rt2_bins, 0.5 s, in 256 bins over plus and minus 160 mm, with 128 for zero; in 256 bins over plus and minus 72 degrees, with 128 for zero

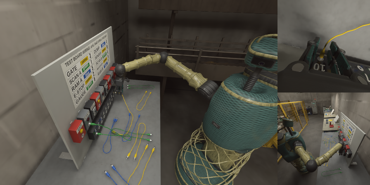R 663 -671 99, 5 -4 -100, 55 84 0, 33. Base. Camera 969 321 831, -37 -72 -58, -90 44 2

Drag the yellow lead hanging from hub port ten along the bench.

0 123 153 151 128 128 132 179 128 128 128
